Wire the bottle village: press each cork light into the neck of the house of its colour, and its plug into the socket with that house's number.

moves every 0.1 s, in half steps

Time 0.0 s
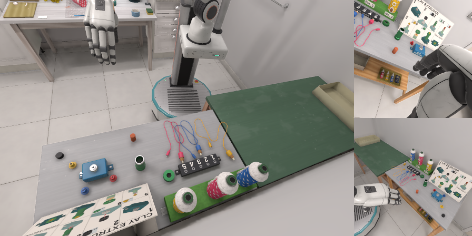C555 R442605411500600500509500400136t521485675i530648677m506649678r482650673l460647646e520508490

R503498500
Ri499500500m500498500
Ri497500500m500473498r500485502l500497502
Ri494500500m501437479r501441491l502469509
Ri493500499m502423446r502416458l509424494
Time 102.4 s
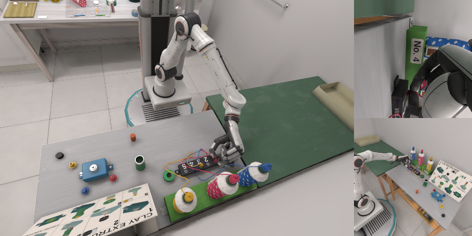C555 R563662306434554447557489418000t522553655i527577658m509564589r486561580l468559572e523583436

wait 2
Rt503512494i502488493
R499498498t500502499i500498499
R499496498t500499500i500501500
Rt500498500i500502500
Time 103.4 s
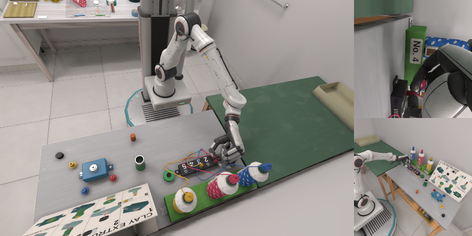C555 R563662305434554447557489418003t522548655i527582657m509564590r486561581l468558573e523583436

Rt502490501m500499508r500497509l502496506
Rt501496500m500500509l501498507
Ri499502500m500499508r500500505l500500505
Rr500500503l500501504
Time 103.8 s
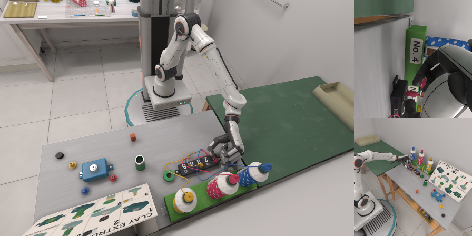C555 R563662305434554447557489418017t524539655i525593656m509563601r486558589l469555581e523583436

Rm500499503r500500503l501500503
Rt501500500l501500502
Rr500499502l501500501
R498500501r500499502
hold
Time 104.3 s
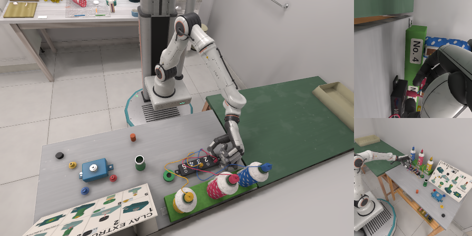C555 R563662306434554447557489418016t524540655i524593657m509561605r486557593l470556584e523583436

R497500502
R501496504
R507486510
R515470519
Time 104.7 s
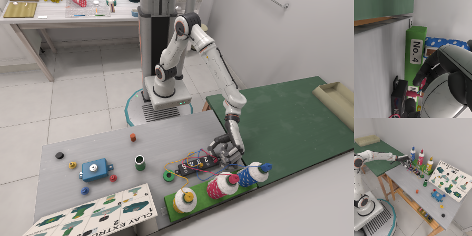C555 R564661306434554447557489418016t524540655i524593657m509561605r486557594l470556584e523583437

R521454529
R524442542
R524434552
R520432557
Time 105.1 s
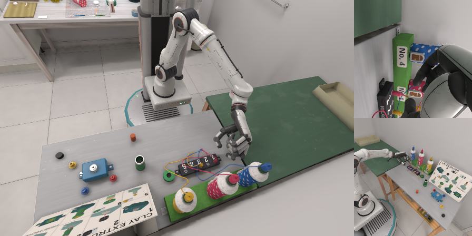C555 R569650315435554447557489419016t524540655i524593657m509561605r486557594l470556584e520581443

R518438553
R515448546
R511460534
R505472521
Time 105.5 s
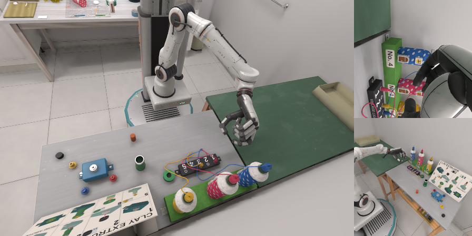C555 R572639325435554447557488419016t524540655i524593657m509561605r486557594l470556584e516579449

R501488509
hold
hold
hold
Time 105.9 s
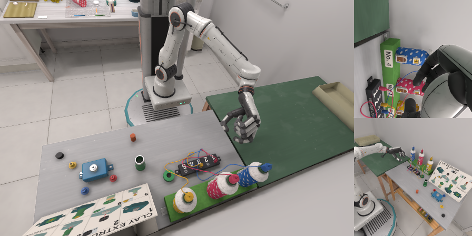C555 R573637326434554447557489418016t524540655i524593657m509561605r486557594l470556584e516579449

hold
hold
hold
hold
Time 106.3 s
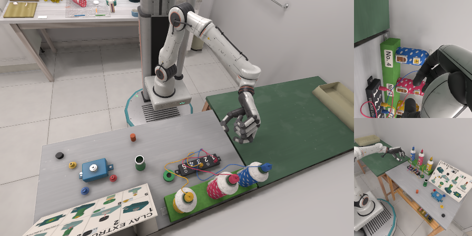C555 R573637326434554447557489418016t524540655i524593657m509561605r486557594l470556584e516579449

hold
hold
hold
hold
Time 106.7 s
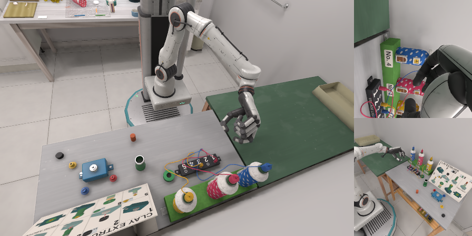C555 R573637326434554447557489418016t524540655i524593657m509561605r486557594l470556584e516579449

done
